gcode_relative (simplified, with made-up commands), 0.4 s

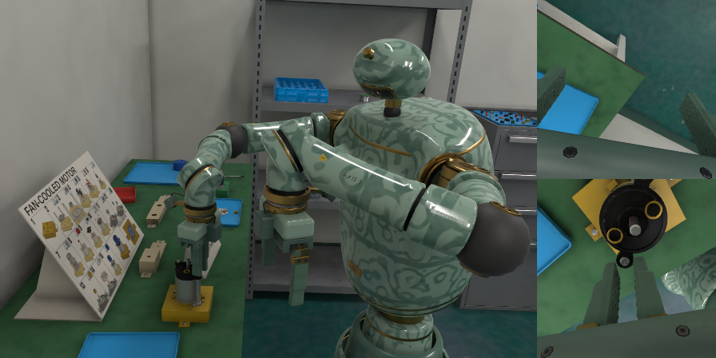R 545 -17 126, 0 -1 -100, -66 -75 1, 15. L 480 287 269, 0 0 -100, 0 100 0, 110. Base. Camera 749 907 672, -34 -88 -33, -94 34 5

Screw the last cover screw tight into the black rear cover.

T1 G91 G1 X0.7 Y-0.8 Z-4.4 A0.0 B0.0 C-0.2 S15.0
